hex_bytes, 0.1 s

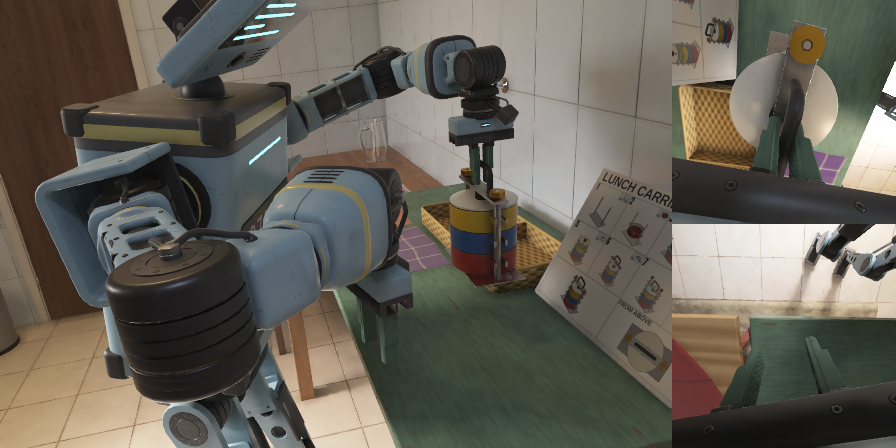R 13 414 618, -1 100 0, -42 0 91, 45. L 250 324 1014, 1 100 0, -99 1 -12, 11. Base. Camera 1482, -4 36 93, 99 11 0

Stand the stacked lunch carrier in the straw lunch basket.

80080080080080080097C71A74F7DC7F68007EBFFF800800800
